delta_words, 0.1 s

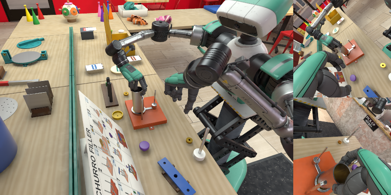R -25 540 733, 9 99 -6, 79 -10 -61, 50, tips 15 14 124, 24 79 126, 6 79 125, -10 43 56, -22 42 51. L 121 373 448, 0 100 0, 33 0 -94, 45, tips 15 -17 124, 23 -77 125, 6 -77 125, -10 -40 66, -21 -39 59. Base. Camera 690, 2 62 78, 100 -4 0

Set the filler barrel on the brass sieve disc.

R left 2 away 2 close 14t501518497i499491499m500491498r500499500l501499500 L right 0 open 1t500501500i500500500m500499500r500500500l500500500 B500500500
